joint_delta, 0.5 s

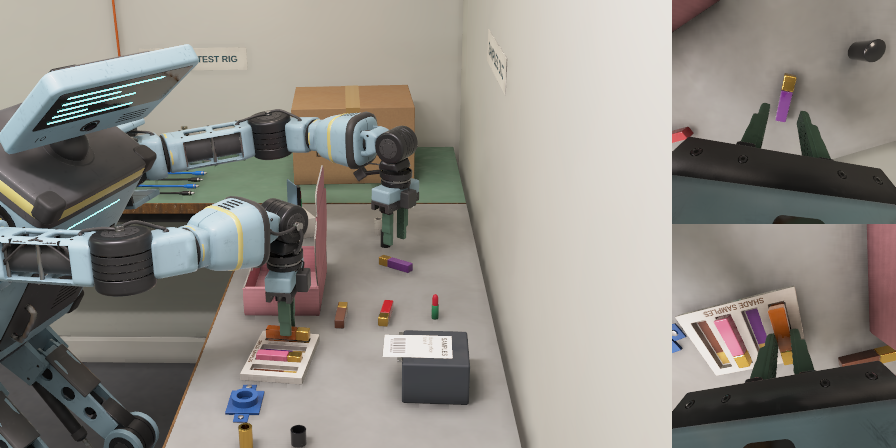R joints 128 5 -95 72 96 -86 56, 564 20 42, 0 0 -100, -18 98 0, 18. L joints 131 43 -96 55 95 -93 -8, 647 420 76, -2 0 -100, 34 94 0, 37. Torso joints 309. Base. Camera 1192 -1338 818, -34 87 -36, 93 35 -2

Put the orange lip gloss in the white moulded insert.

R497499486501501515501497 L501500500500500499500500 B500500500
